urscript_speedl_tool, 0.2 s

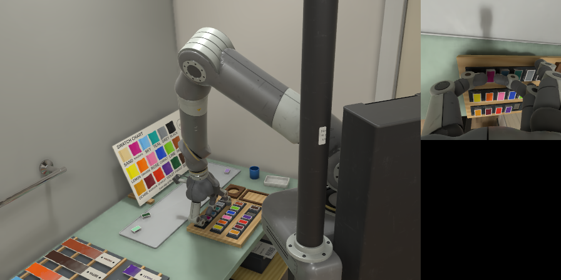R -63 815 1168, 6 99 11, 50 -13 85, 11, tips 0 -19 157, 30 99 174, 0 16 160, -30 99 174. Base. Camera 843, -3 41 91, 100 6 0

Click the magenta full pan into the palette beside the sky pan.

speedl(in_tool([-0.001, 0.001, -0.028, 0.00, 0.00, 0.00]), a=5)
rq_move(235)
set_thumb([0.000, -0.048, 0.020])
set_index([0.000, 0.006, -0.004])
set_middle([0.000, 0.080, 0.035])
set_ring([0.000, 0.007, -0.002])
set_base([0.000, 0.000, 0.00])
